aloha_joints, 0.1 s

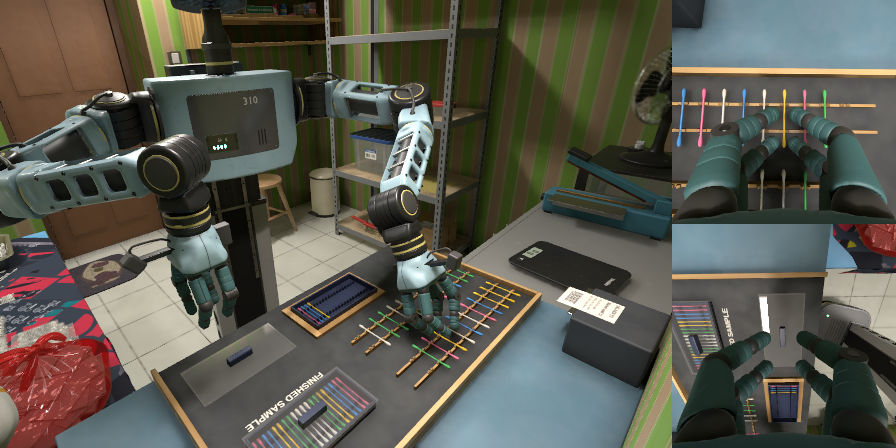R joints 75 45 -71 99 -100 99 40, 490 -191 145, 0 0 -100, -98 -21 0, 26, tips 19 -21 131, 19 21 131, -19 21 131, -19 -21 131. L joints 90 26 -114 79 -118 57 -9, 630 155 45, 48 11 -87, 22 -98 0, 9, tips 19 13 131, 19 -12 131, -19 -13 131, -19 12 131. Torso joints 712. Base. Camera 986 -249 492, -78 45 -43, 51 86 -4
[1.571, 0.459, -1.995, 1.387, -2.058, 0.994, -0.164, 0.08, 0.019, 0.013, 0.131, 0.019, -0.012, 0.131, -0.019, -0.013, 0.131, -0.019, 0.012, 0.131, 1.301, 0.780, -1.242, 1.729, -1.741, 1.734, 0.693, 0.23, 0.019, -0.021, 0.131, 0.019, 0.021, 0.131, -0.019, 0.021, 0.131, -0.019, -0.021, 0.131, 0.712, 0.000, 0.000, 0.000]

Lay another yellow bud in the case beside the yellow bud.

[1.554, 0.452, -2.002, 1.378, -2.082, 0.978, -0.146, 0.03, 0.019, 0.007, 0.131, 0.019, -0.007, 0.131, -0.019, -0.009, 0.131, -0.019, 0.008, 0.131, 1.301, 0.780, -1.242, 1.729, -1.741, 1.733, 0.693, 0.24, 0.019, -0.021, 0.131, 0.019, 0.021, 0.131, -0.019, 0.021, 0.131, -0.019, -0.021, 0.131, 0.712, 0.000, 0.000, 0.000]
